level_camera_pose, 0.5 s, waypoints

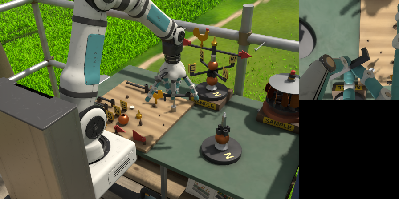R 58 683 1088, -1 100 0, 0 0 100, 5, tips 0 -9 147, 99 -33 140, 6 9 146, -6 9 147, -90 -29 145. Base. Camera 901, -3 54 84, 100 5 0
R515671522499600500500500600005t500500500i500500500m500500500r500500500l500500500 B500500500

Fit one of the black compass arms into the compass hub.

R548665510500600500480500598000t500516490i494502503m493489492r508485490l501500500
